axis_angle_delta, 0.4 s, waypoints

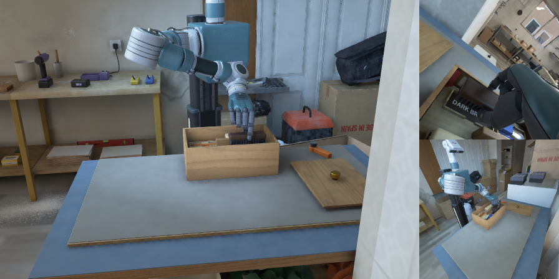R 483 -76 128, 30 -10 -95, 92 -24 32, 21, tips 15 22 124, 16 70 125, 7 45 63, -10 43 56, -22 42 50. Base. Camera 1492 -586 557, -87 33 -36, 36 93 -2

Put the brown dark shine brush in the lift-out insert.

position: 0.0 0.0 -1.2; rotation: 0.25 0.94 -0.23 0.2; gripper: 0.5; thumb: 0.3 2.0 -0.5; index: 0.2 -1.8 -0.5; middle: 0.0 -0.1 0.0; ring: 0.0 0.0 0.0; little: 0.0 0.0 0.0
